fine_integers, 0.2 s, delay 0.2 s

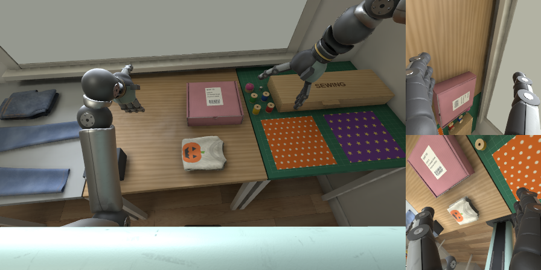R 579 -260 275, 15 32 -94, -42 -84 -35, 126, tips 0 -76 145, 23 74 147, 0 74 147, -23 74 146. L 614 249 239, 70 6 -71, 71 6 70, 126, tips 0 76 145, 23 -74 147, 0 -74 147, -23 -74 147. Base. Head 0 57. Camera 124 -1 703, 54 0 -84, 0 -100 0
57914,-25994,27507,-27169,6362,-1111,12610,0,-7563,14502,2303,7439,14666,0,7399,14672,-2303,7419,14625,61422,24854,23851,17010,18473,7540,12610,0,7625,14471,2303,-7409,14666,0,-7429,14674,-2303,-7418,14685,0,0,0,-15,9987

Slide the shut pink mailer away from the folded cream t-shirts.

done
